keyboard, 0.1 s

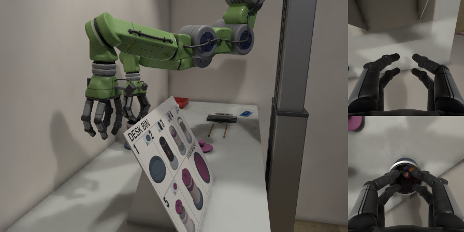R -146 338 1253, 10 99 -13, -77 -1 -64, 25, tips 18 -20 146, 18 21 147, -18 21 146, -18 -21 147. L -182 254 798, -5 100 2, -42 0 -91, 26, tips 19 21 146, 18 -21 147, -18 -21 147, -18 21 146. Base. Camera 465, 0 26 97, 100 -2 0

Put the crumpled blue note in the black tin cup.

R> d4 r5 s3 q4 j1 z4 thumb 0 -3 0 index 0 3 0 middle 0 2 -1 ring 0 -1 0
